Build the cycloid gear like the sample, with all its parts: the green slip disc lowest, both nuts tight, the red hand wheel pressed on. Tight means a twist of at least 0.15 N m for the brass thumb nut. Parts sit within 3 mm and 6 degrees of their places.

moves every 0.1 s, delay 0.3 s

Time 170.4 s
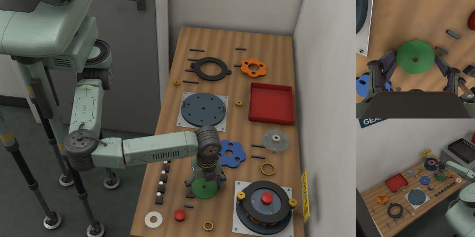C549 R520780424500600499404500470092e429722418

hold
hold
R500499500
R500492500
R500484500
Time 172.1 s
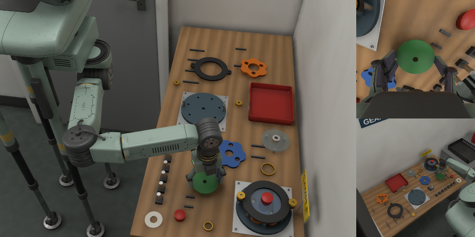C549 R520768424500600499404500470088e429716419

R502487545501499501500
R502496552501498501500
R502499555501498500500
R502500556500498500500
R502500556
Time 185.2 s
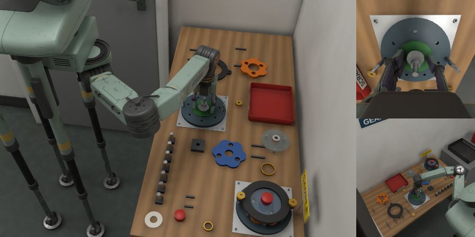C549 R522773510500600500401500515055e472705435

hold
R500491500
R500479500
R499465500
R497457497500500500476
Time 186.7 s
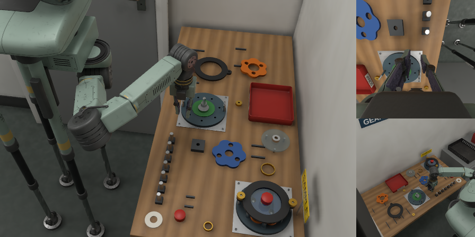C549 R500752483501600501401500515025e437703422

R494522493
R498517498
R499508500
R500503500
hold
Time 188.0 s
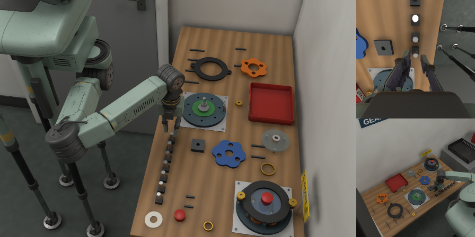C549 R491763473500600500401500515025e420714419

R500511500
R500510500
R500506500
R500503500
hold
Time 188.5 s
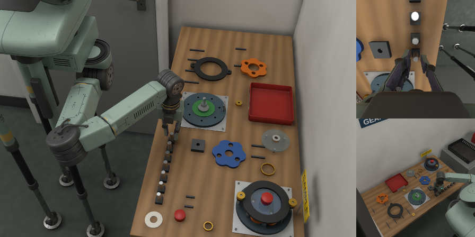C549 R491769473500600500401500516025e419717418

hold
R500500500500500500476
hold
hold
hold
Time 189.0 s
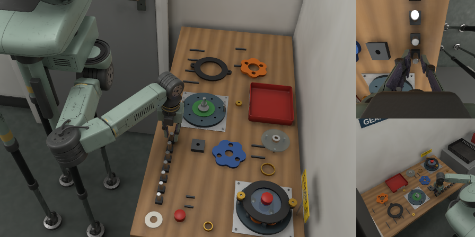C549 R491771473501600500401501516025e419717418

hold
hold
hold
hold
R500498500
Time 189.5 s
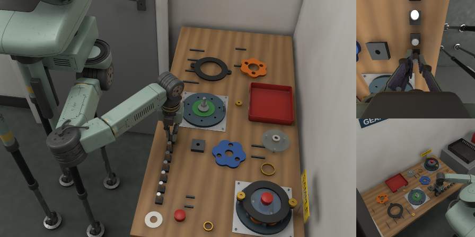C549 R491771473501600500401500516012e419717418

R500491500
R500484500
R500483500
R500486500
R500492500
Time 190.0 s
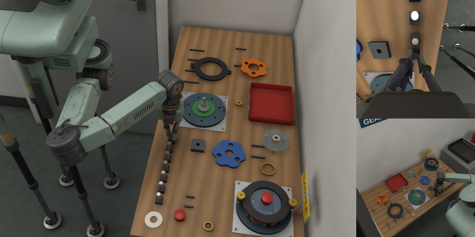C549 R491768473501600500401501516011e419717418

R500497500
hold
hold
R500492500
R502483501
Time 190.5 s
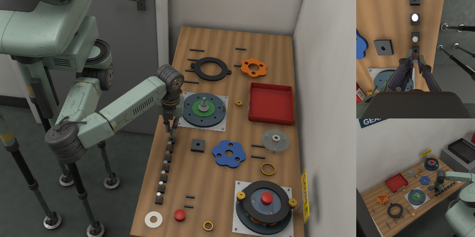C549 R491763473501600500401501516011e419714419

R512478508
R524479515
R535487521
R542495526
R545500528
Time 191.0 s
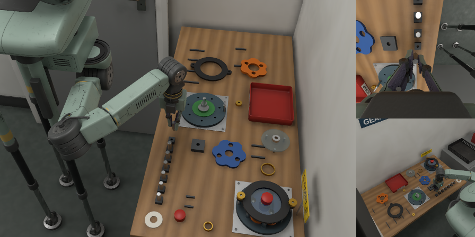C549 R495756475501600500401501516011e422710419

R546501528
R544500528
R543501527500499499500
R536508522
R527515517
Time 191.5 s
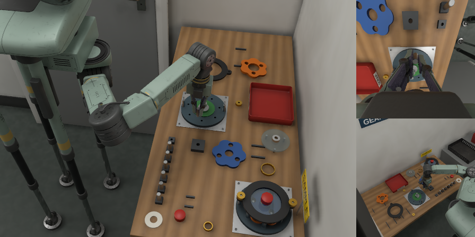C549 R517754490499600500401499516011e451702426

R517522510
R508526504
R503523501
R500516500
R499507500
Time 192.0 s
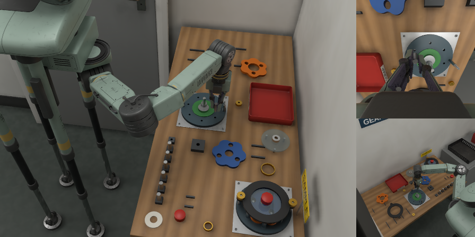C549 R533761500500600500401500515011e470703435

hold
hold
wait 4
R500502500
R500504499
R500505500
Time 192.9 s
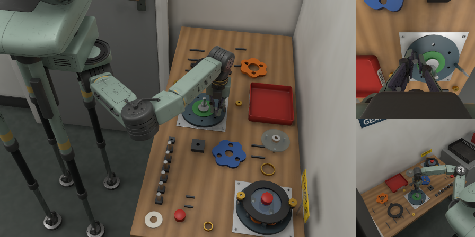C549 R533767500500600500401500515011e470707434

R500504500
R500505500
R500507500
R500506500
R500503500
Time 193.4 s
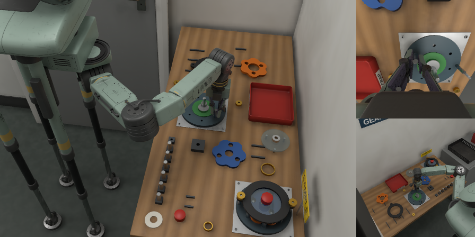C549 R533769500500600500401500515011e471708434

hold
hold
R500501500500500501515
R500501500500500501508
hold
hold
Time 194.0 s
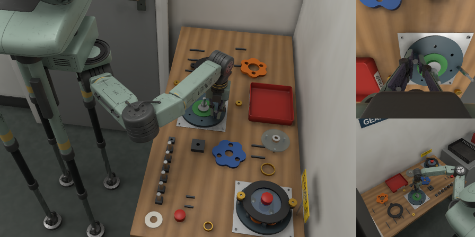C549 R533771500500600500401500515011e471709434

hold
hold
R500491500
R499482499
R492474493500499500500
R483472486500496500505
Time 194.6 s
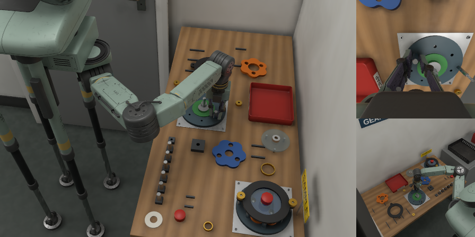C549 R533771500499600500401499515019e471709434

R472481477500493500500
R465494470500492500500
R462500466500491500500
R460501466500491501500
R460501467500491501500
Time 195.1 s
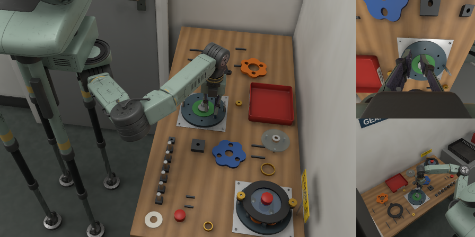C549 R526759494500600500400500510024e462704430

R461501467500491501500
R462501468500491501500
R464501470500491501500
R470502475500493501500e457507500
R476505480499495501500e462494504
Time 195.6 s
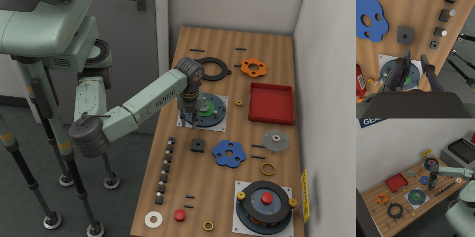C549 R502759473501600500400501491024e427712419

R486508488499496501500e476492504
R494510495
R499507499
hold
R500500500
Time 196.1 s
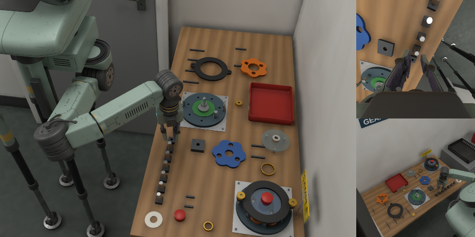C549 R490761463500600500402500481024e411712420

hold
hold
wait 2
R500506500
R499512500
R499514500501500499500
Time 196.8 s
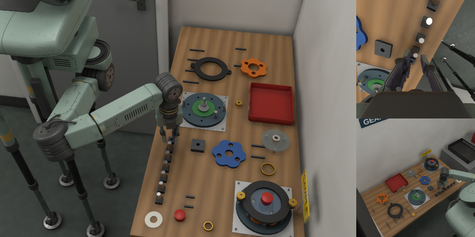C549 R490763462500600500402500480024e411713420

R500512501
R500511500500500500500
R500509500
R500506500
R500503500
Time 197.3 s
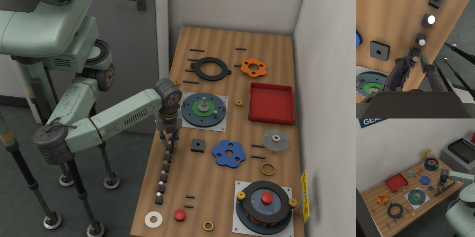C549 R489769462500600500402500480024e410716419

hold
hold
R500500500500500500476
hold
hold
hold
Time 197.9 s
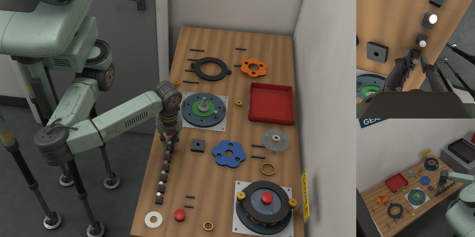C549 R489771462500600500402500480024e410717419

hold
hold
hold
hold
R500498500
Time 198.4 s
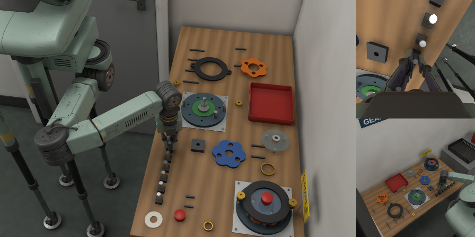C549 R489771462500600500402500480012e410717419

R500491500
R500484500
R500483500
R500485500
hold
